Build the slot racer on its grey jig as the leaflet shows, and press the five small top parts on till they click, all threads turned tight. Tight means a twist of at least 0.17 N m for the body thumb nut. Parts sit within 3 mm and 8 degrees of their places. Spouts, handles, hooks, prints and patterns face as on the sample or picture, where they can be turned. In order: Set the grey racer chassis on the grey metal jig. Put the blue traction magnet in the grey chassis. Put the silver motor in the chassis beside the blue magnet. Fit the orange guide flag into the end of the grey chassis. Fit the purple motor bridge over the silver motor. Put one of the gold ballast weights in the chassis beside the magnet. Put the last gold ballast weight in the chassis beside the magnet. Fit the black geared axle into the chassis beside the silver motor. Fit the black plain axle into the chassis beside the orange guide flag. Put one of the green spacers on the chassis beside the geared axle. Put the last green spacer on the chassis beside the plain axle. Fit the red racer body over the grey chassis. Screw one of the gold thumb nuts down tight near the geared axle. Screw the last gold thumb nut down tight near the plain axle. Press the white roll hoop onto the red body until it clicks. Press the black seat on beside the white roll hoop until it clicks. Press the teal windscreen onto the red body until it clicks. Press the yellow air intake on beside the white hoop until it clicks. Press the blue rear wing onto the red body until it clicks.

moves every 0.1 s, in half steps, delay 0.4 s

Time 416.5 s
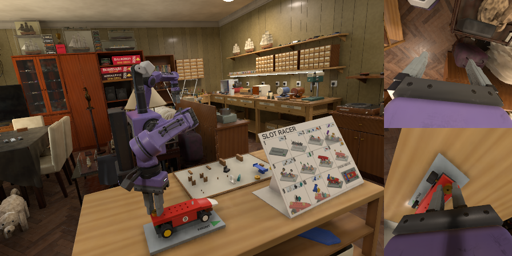C514 R464597392499600500406500535022e491542472 L462551709500600500460500592094e422497635

R500502500500628500500
R500502500500628500500
R500502500500628500500e498498501
R500502500500628500500
R500502500500628500500
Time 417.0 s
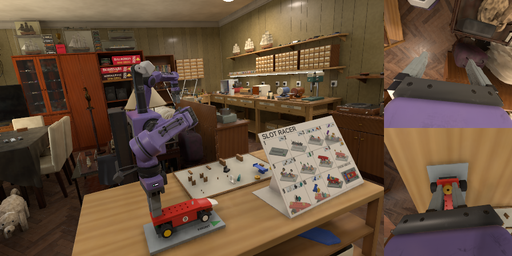C514 R464597393499600500461500592022e490541472 L462551709500600500460500592094e422497635

R500502500500626500500e498496501
R500502500500628500500
R500502500500628500500
R500502500500628500500e500498500
R500502500500628500500
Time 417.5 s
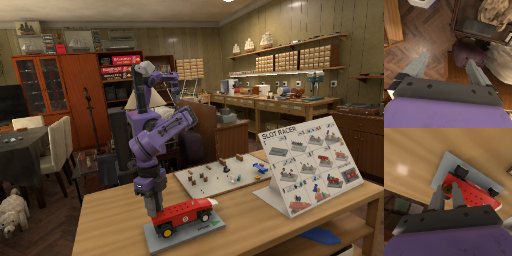C514 R464598393500600501557500582022e489540472 L462551709500600500460500592094e422497635

R500502500500628500500
R500502500500628500500e498498501
R500502500500628500500
R500502500500628500500
R500502500500628500500e500498500
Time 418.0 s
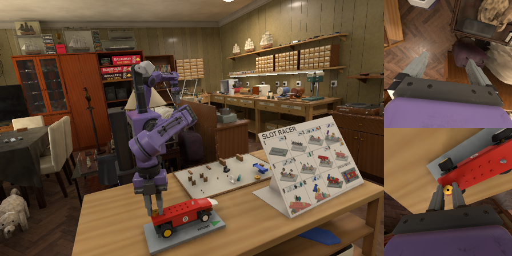C514 R464598393500600501600500498022e489539472 L462551709500600500460500592094e422497635

R500502500500628500500
R500500500500628500500
R500500500500628500500e500500500
R500500500500626500500
R500500500500626500500
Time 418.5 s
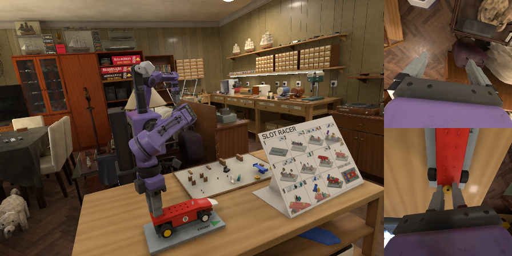C514 R464598393501600500552500415022e489538473 L462551709500600500460500592094e421497635

R500500500500628500500e500498500
R500500500500616500500
R500500500500592500500
R500500500500558500500
R500500500500530500500
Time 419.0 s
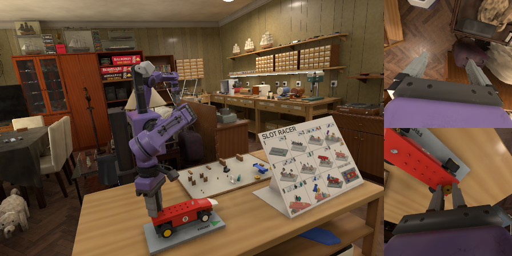C514 R464598393500600500457500410022e489538473 L462551709500600500460500592094e421498635

hold
hold
hold
R500500500500498500510
hold
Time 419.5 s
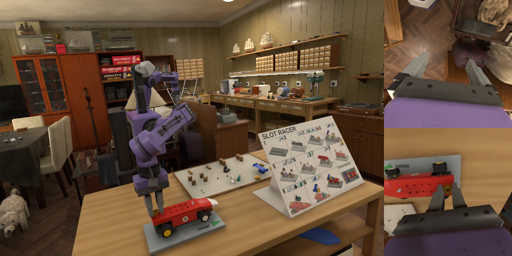C514 R464598393500600500412500453022e488537473 L462551709500600500460500592094e422497635

hold
hold
R500500500500498500500
R500500500500484500500
R500500500500464500500e502504499
R500498500500430500500
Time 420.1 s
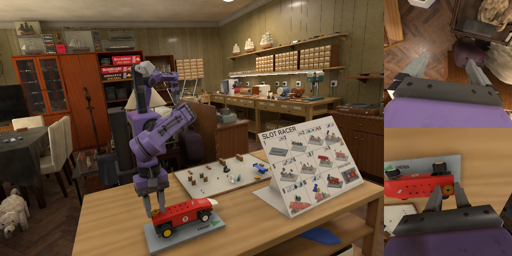C514 R464598393500600500411500453032e488537473 L462551709500600500460500592094e422497635

R500498500500400500500e502504499
R500498500500380500500
R498500501500374500500e502504499
R500500500500372500500
R500500500500372500500e501506497
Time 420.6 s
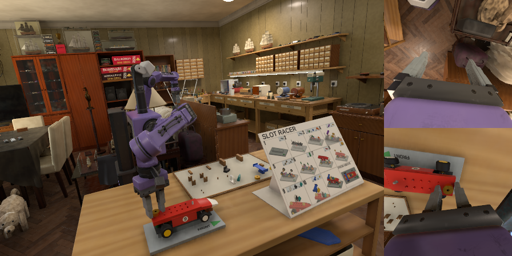C514 R464598393500600500428500430032e489537473 L462551709500600500460500592094e422497635

R500500500500372500500
R498500501500372500500
R498500501500372500500e501504497
R501500502500372500500
R500500500500374500500
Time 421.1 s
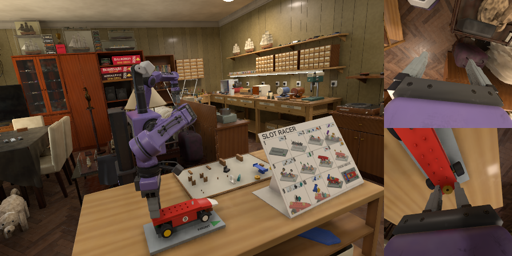C514 R464598392500600500518500402032e489538473 L462551709500600500460500592094e422497635

R500500500501374502500e501506497
R500500500501372502500
R498500501500372500500
R500500500500372500500e504506498
R498500501500372500500
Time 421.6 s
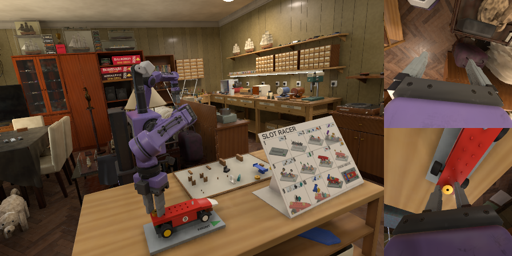C514 R464598393501600500592499461032e489538473 L462551709500600500460500592094e422497635

R500500500500372500500
R500500500500372500500e503506501
R500498500500374500500
R498500501500374500500
R500500500500372500500e504506500
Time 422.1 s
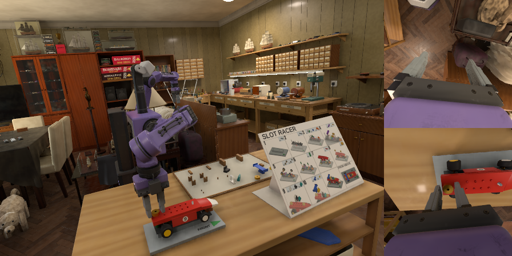C514 R464598393500600500582500557032e489540472 L462551709500600500460500592094e422497635

R500500500500372500500
R500500500500372500500
R500500500500372500500e505508502
R500500500500372500500
R500500500498376501500
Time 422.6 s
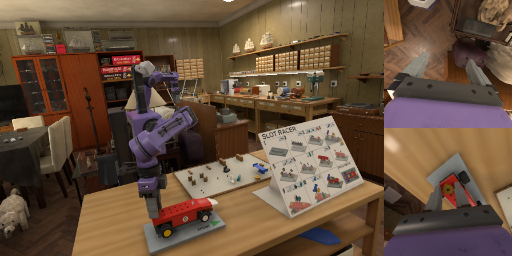C514 R464598393500600500497500600032e490540472 L462551709500600500460500592094e421497635

R500500500500398500500
R500498500500424500500
R500498500500458500500e502506499
hold
R500500500500496500500
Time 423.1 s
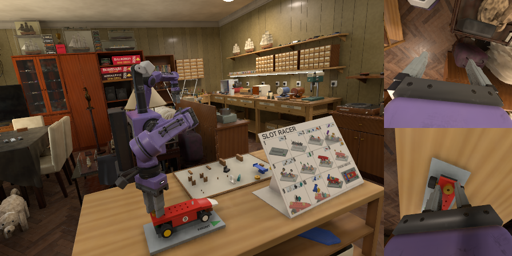C514 R464598392500600500416500554032e491542472 L462551709500600500460500592094e422497635

R500500500500500500486
hold
hold
hold
R500500500500502500500
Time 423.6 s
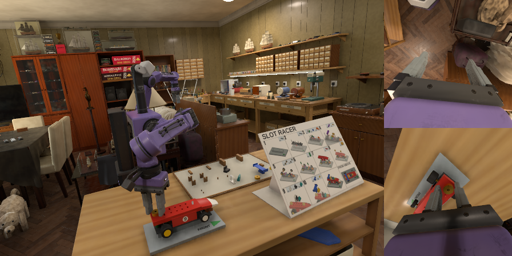C514 R464598392500600500405500530032e491543472 L462551709500600500460500592094e422497635

R500502500500516500495
R500502500500536500500
R500502500500570500500
R500502500500600500500e498496501
R500502500500620500500
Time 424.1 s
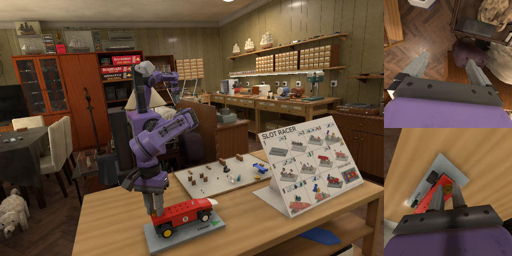C514 R464598392500600500405500531022e491543472 L462551709500600500460500592094e422497635

R500502500500626500500
R501502502500628500500e500498500
R500502500500628500500
R500502500500628500500
R500502500500628500500
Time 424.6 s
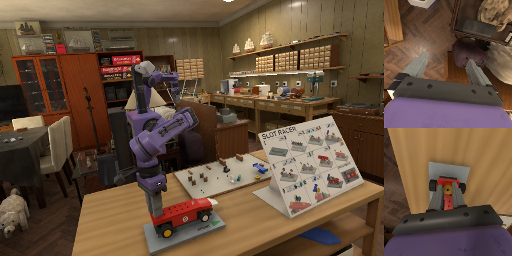C514 R464598393499600500444500583022e491542472 L462551709500600500460500592094e422497635

R500502500500628500500e497498499
R502502499499628498500
R502502499499628498500
R502502499500628500500e498498501
R500502500500628500500
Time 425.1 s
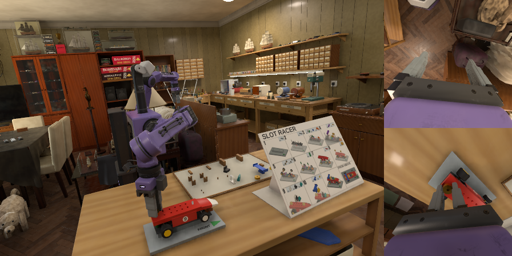C514 R464598393499600500539500592022e490540472 L462551709500600500460500592094e422497635

R500502500500628500500
R500502500500628500500e498498501
R500502500500628500500
R500502500500628500500
R500502500500628500500e500498500
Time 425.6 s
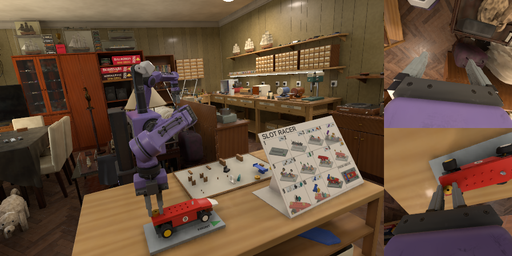C514 R464598393500600501598500517022e489540472 L462551709500600500460500592094e422497635

R500502500500628500500
R500502500500628500500
R500502500500628500500e500500500
R500502500500628500500
R499502498500628500500
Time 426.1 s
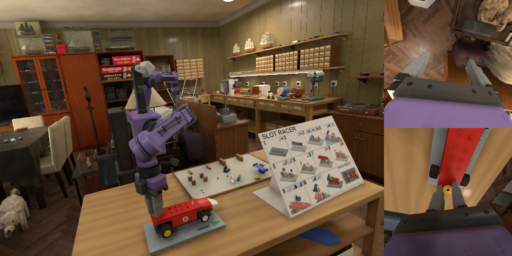C514 R464598393500600500568500427022e489538473 L462551709500600500460500592094e421497635

R500502500500626500500e501498502
R500502500500626500500
R500502500500624500500
R500502500500604500500e503502501
R500502500500576500500
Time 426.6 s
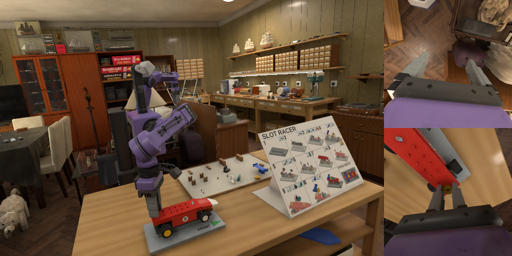C514 R464598393500600500475500403022e488538473 L462551709500600500460500592094e422497635

R500500500500542500500
R500500500500520500500
hold
hold
hold
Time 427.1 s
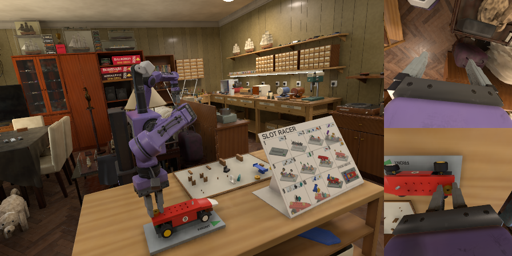C514 R464598393500600500414500450022e489538473 L462551709500600500460500592094e422497635

R500500500500498500510
hold
hold
hold
R500500500500492500500
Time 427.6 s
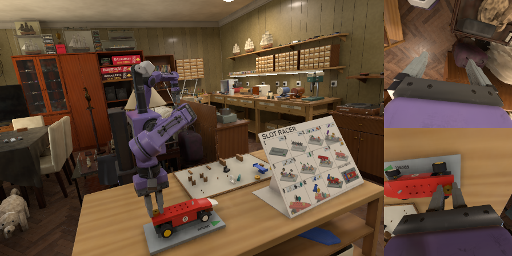C514 R464598393500600500411500454023e489538473 L462551709500600500460500592094e422497635

R500500500500476500500
R500500500500448500500
R500500500500414500500
R500498500500388500500e502504499
R500498500500376500500
R500500500500372500500
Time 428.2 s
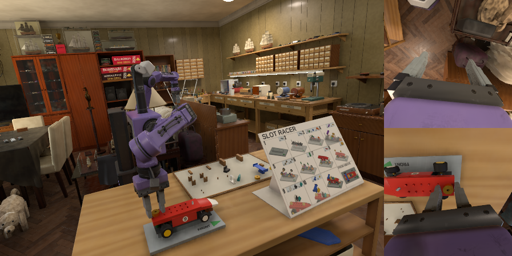C514 R464598393500600500416500446032e489538473 L462551709500600500460500592094e422497635

R500500500500372500500e502506499
R500500500500372500500
R498500501500372500500
R498500501500372500500
R498500501500372500500e502504499
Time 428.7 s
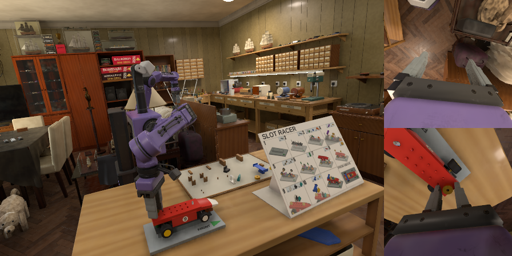C514 R464598393500600500488500401032e489538473 L462551709500600500460500592094e422497635

R500500500500372500500
R500500500500372500500
R500500500500374500500e502506499
R500498500500374500500
R498500501500372500500
